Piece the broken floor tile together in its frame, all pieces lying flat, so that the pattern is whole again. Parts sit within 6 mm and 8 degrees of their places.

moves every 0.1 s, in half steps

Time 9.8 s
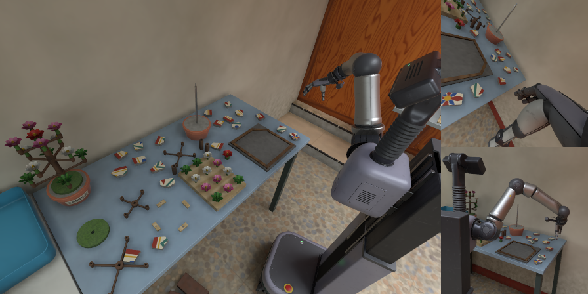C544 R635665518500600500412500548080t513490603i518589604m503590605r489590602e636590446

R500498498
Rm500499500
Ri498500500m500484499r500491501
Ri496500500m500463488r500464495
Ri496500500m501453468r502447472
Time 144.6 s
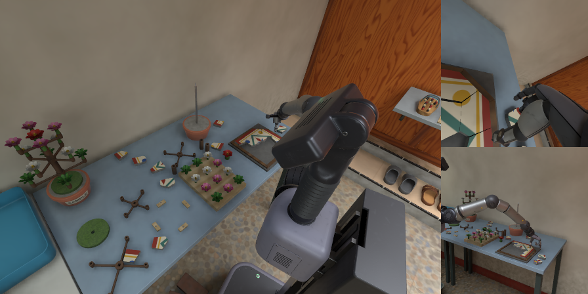C544 R590706506500600499512501599045t512500604i513579605m506536562r492534555e591620420

R587496549502554500500
R572502540502544500500
R556506529502534500500
R535504518
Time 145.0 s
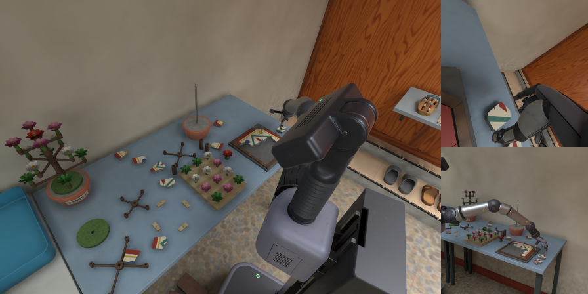C544 R601707512500600500535500594045t512500604i513579605m506536562r492534555e589627423

R518502507500512500500
R506498502500504500500
hold
hold
hold
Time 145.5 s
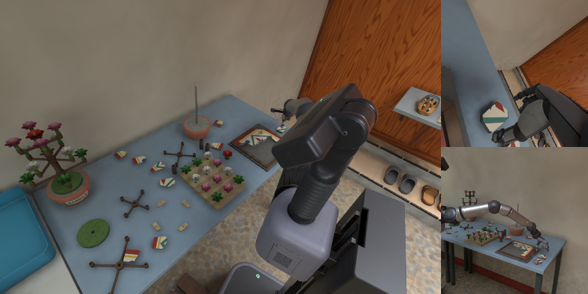C544 R603707513500600500538500592045t512500604i513579605m506536562r492534555e589629424

R500516498
R500532498
R500550498
R498552498
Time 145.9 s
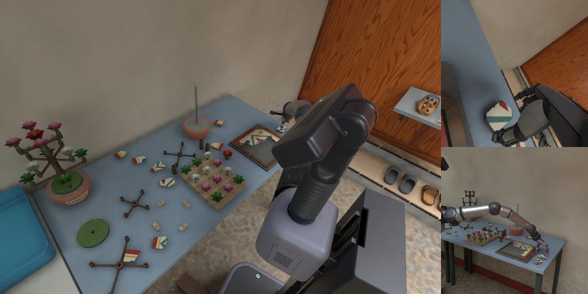C544 R603712513500600500538500592045t512500604i513579605m506536562r492534555e589631425

R498548498500502500500
R500536498
R500522498
hold
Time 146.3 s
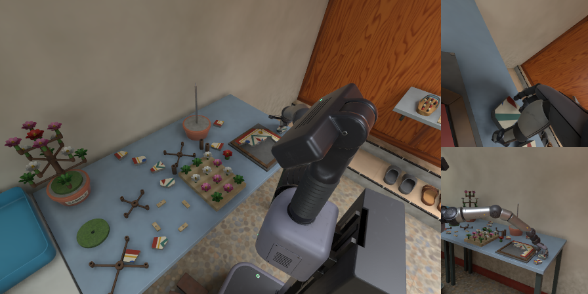C544 R603718513500600500539500592045t512500604i513579605m506536562r492534555e588636426

hold
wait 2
Rt500509500i500492500
Rt500512500i500488500
Rt500512500i500489500
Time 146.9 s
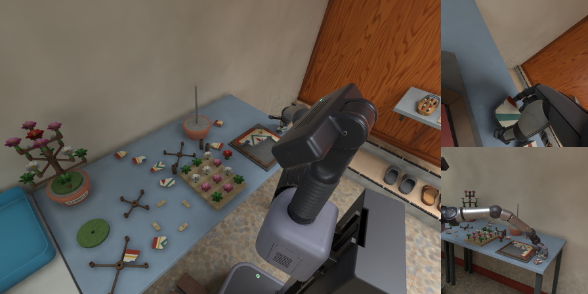C544 R603718513500600500539500592035t512506605i513572606m506536562r492534555e588637426

Rt500501500i500497500
Rt501503500i501495500
R498494498t501509500i501490500m500500498r500500498
R498476498t501514499i501486499m500500497
R498448498r500500497
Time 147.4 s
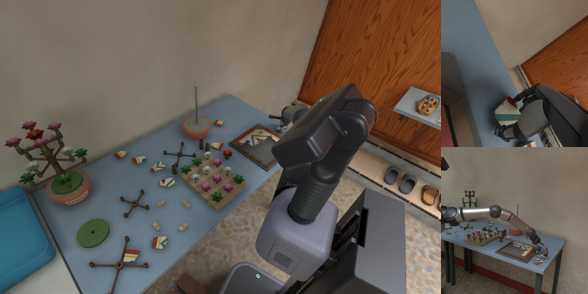C544 R603717513500600500539500592033t513507605i513570606m506536560r492534553e588637426

R498408498500496500500t501516498i501486498m500500497
R500374496500492500500i501485498r500500498
R502350496500482500500m500500497r500500498
R502338494500474500500t500515499r500500498e522418463
